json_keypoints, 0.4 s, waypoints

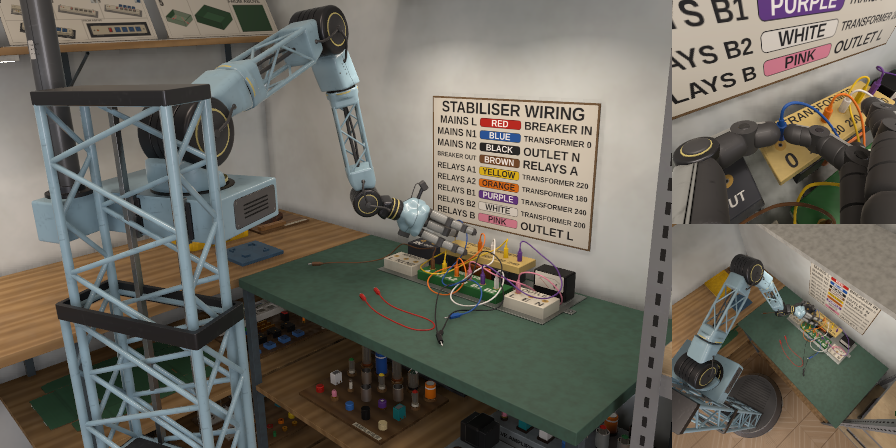R 791 -306 960, 52 -75 -40, -82 -57 -2, 3, tips 0 -16 160, 30 94 177, 0 10 162, -30 94 176. Camera -857 -792 1505, 85 45 -29, 45 -89 -5
{"arm": {"points": [728.4, -215.6, 1009.0, 800.5, -299.2, 960.6, 781.8, -312.1, 960.3], "thumb": [0.0, -16.4, 160.3], "index": [30.3, 94.2, 176.7], "middle": [0.0, 9.7, 161.7], "ring": [-30.3, 94.1, 176.4]}}

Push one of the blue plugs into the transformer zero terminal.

{"arm": {"points": [728.5, -215.1, 993.8, 800.6, -300.3, 948.7, 784.2, -311.7, 948.2], "thumb": [0.0, -5.4, 153.3], "index": [30.3, 93.5, 176.6], "middle": [0.0, -5.3, 152.7], "ring": [-30.3, 94.2, 176.3]}}
